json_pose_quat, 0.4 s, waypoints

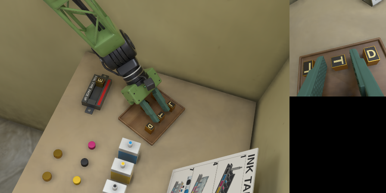R 995 113 31, 59 -51 -62, -65 -76 0, 40. Camera 845 -410 948, 9 54 -84, 100 -2 9
{"arm": {"position": [0.995, 0.113, 0.031], "rotation": [0.150, 0.846, -0.312, 0.407], "gripper": 0.040}}

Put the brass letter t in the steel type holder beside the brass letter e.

{"arm": {"position": [0.997, 0.111, 0.025], "rotation": [0.149, 0.845, -0.312, 0.407], "gripper": 0.017}}
